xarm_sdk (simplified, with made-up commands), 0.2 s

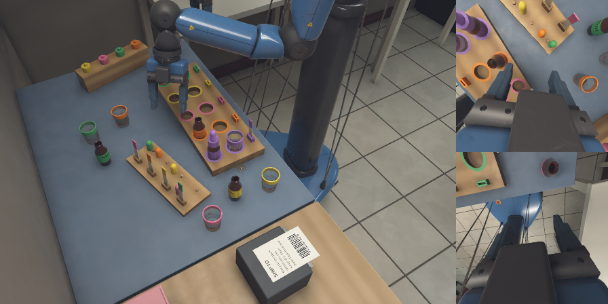R 262 -181 144, 0 0 -100, 16 -99 0, 75. L 458 157 118, 16 29 -94, 86 -51 -1, 68. Base. Camera 555 880 792, -22 -60 -77, -94 34 0
right.set_servo_cartesian([261.7, -180.8, 143.6, -180.0, -0.1, 9.3])
right.set_gripper_position(678)
left.set_servo_cartesian([458.1, 157.5, 117.8, -179.4, -19.3, 59.0])
left.set_gripper_position(610)
base.move(0.0, 0.0, 0.0)

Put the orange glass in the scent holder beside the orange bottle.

right.set_servo_cartesian([261.6, -180.8, 143.6, -180.0, -0.1, 9.3])
left.set_servo_cartesian([499.5, 127.3, 106.2, -179.9, -13.2, 52.9])
base.move(0.1, -0.1, 0.0)
